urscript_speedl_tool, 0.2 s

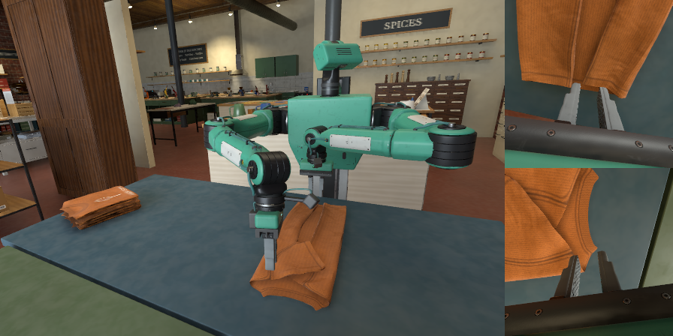R 22 380 505, -2 98 -19, -20 -19 -96, 24. L 213 397 907, 1 100 0, -94 1 35, 24. Base. Camera 459, -2 30 95, 100 5 0

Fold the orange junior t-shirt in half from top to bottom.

speedl(in_tool([-0.081, -0.051, -0.025, 0.50, -0.05, 0.42]), a=5) # right
rq_move(199) # right
speedl(in_tool([0.000, 0.002, 0.000, 0.00, 0.00, 0.00]), a=5) # left
rq_move(200) # left
set_base([0.000, 0.000, 0.00])
